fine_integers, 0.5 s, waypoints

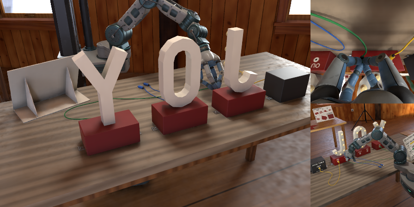R 502 -582 72, 14 -65 -75, 80 -37 47, 6, tips 0 -15 155, 15 0 155, 0 10 158, -7 0 157. Base. Camera 58 -1667 599, 14 87 -47, 98 -17 -3
50221,-58204,7239,21327,11657,-2673,643,0,-1500,15491,1539,0,15491,0,1043,15767,-668,0,15674,0,0,0

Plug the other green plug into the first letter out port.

50457,-59276,5866,21554,11649,-2630,0,0,-482,14976,-75,0,14584,0,-1307,14249,1459,0,14248,12,0,4
